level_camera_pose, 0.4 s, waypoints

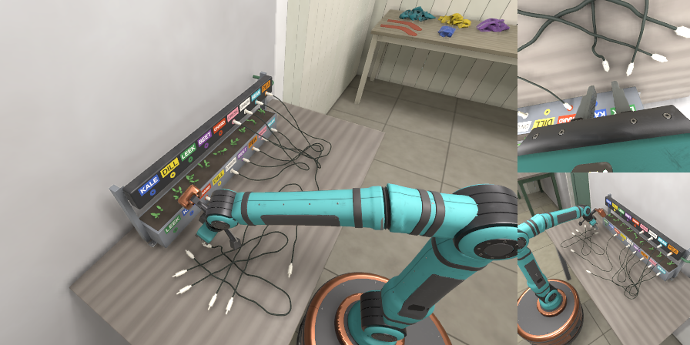R -179 747 448, -36 90 23, -52 1 -86, 29. Camera 833, -1 72 69, 100 2 0
R455687362464590523448501414029

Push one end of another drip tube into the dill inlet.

R453703360467592519451501413029
